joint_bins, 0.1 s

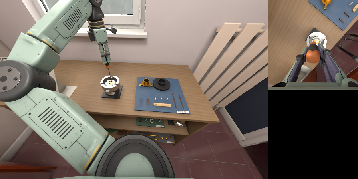R joints -65 112 68 83 69 113 33, 702 170 265, 0 0 -100, -86 -50 0, 31. Torso joints 593. Base. Camera 234 1 521, 67 1 -74, 1 -100 0

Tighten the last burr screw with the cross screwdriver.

128 127 127 128 129 129 174 46 128 128 128 128
